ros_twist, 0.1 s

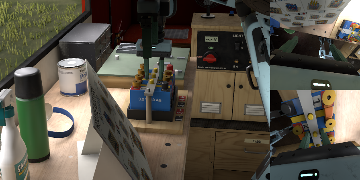R 411 3 136, 0 0 -100, 100 1 0, 36. L 375 339 345, 0 0 -100, 0 -100 0, 110. Base. Camera 228 1389 669, 16 -91 -39, -99 -17 -2

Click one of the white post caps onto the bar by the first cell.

right_twist: {linear: {x: -0.002, y: -0.005, z: 0.088}, angular: {x: 0.00, y: 0.00, z: 0.00}}
right_gripper: {position: 0.036}
left_twist: {linear: {x: 0.000, y: 0.000, z: 0.000}, angular: {x: 0.00, y: 0.00, z: 0.00}}
left_gripper: {position: 0.110}
cmd_vel: {linear: {x: 0.000, y: 0.000}, angular: {z: 0.00}}
